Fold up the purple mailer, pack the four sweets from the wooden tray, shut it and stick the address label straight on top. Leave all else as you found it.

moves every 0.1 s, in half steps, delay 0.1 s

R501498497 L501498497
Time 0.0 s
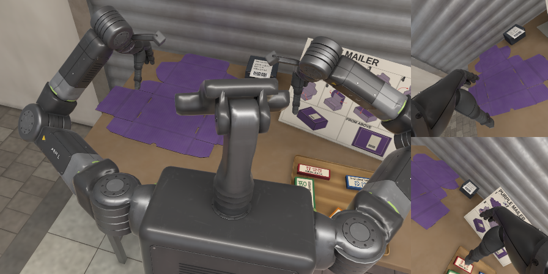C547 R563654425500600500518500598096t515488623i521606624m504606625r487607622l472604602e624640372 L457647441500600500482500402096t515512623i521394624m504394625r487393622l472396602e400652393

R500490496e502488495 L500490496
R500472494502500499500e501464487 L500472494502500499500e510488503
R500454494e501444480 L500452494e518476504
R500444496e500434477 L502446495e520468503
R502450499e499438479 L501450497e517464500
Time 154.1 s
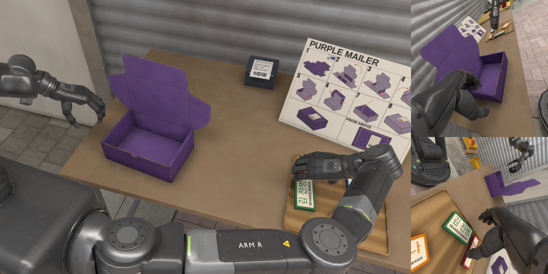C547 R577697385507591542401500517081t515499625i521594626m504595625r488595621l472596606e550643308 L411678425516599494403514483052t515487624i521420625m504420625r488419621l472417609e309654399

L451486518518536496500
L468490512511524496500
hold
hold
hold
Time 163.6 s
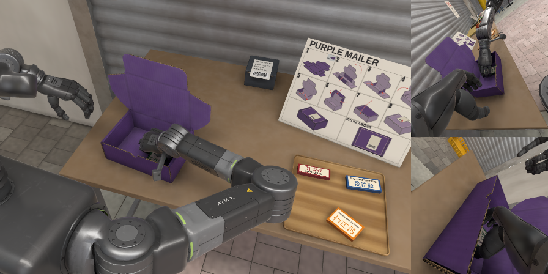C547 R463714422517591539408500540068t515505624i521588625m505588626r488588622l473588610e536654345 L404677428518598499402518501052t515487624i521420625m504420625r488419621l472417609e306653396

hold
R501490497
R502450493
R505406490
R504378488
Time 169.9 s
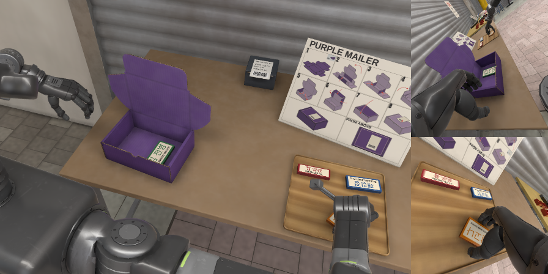C547 R598713361500600500575500567064t515508624i521586625m504587625r488588622l473586609e547637278 L404676428518598499402518501052t515487624i521420625m504420625r488419621l472417609e306653396

Rt500512500i500487500m500488500r500488500l500488500
Rt500499500i500499500m500488500r500488500l500495500
Rt500515499i500494500m500498499r500499500l500501500
Rt502534493i500487498m500497498r500498500
Rt503547486i499480496m501494497r500497499
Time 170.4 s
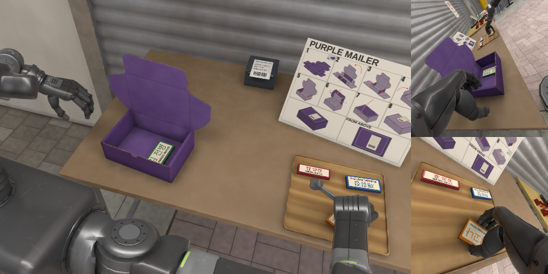C547 R598713361500600500575500567053t516513624i521580625m504580626r487579622l473578609e547637278 L404676428518598499402518501052t515487624i521420625m504420625r488419621l472417609e306653396

Rt502542487i499478495m501490497
Rt502542486i499473494m501485496l500497500
Rt502541487
Rm500486497
hold
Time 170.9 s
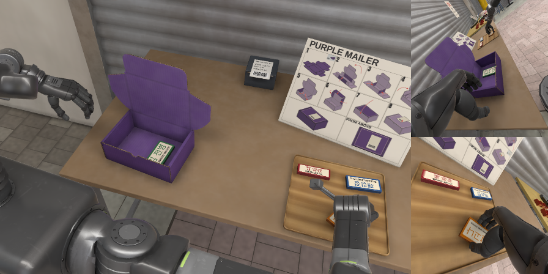C547 R598713361500600500575500567051t516515624i520580625m503580625r487579621l473575609e547637278 L404676428518598499402518501052t515487624i521420625m504420625r488419621l472417609e306653396

hold
hold
Rt501542486
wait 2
R497494499
R497470499
R499444498
R500430500t503520492i500484496m501488498r500496500l500498500
R500426500t499474510i501512504m500503503r500497501
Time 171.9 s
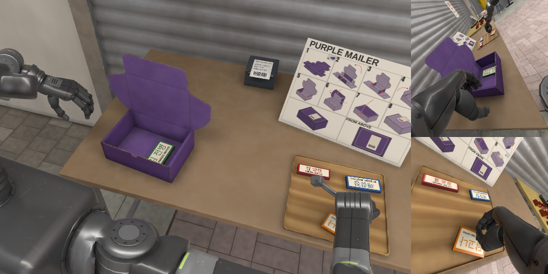C547 R598706361500600500575500567000t516551614i520559621m504567622r487574621l473575609e546636276 L404676428518598499402518501052t515487624i521420625m504420625r488419621l472417609e306653396

R498448501i501512504
Rt499475507
hold
Rt500496501
R498500501t500497501i500503500m500503500r500502500l500502500
